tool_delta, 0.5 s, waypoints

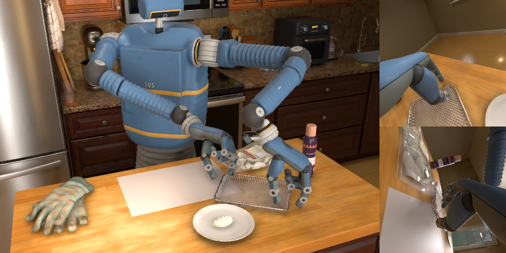R 108 743 1336, 8 67 -74, 92 -33 -20, 25, tips 27 39 198, 28 111 200, 11 70 120, -19 65 107. L 323 749 1143, -4 99 -15, -96 0 28, 26, tips 26 -39 198, 28 -111 200, 11 -70 119, -19 -65 106. Camera 788, -1 38 92, 100 2 0

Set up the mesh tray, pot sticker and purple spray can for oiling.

R506496506501500501487t500508500i501488500m500500500r500500500 L500502505500500501484t500490500i501514500m499500500r500500500
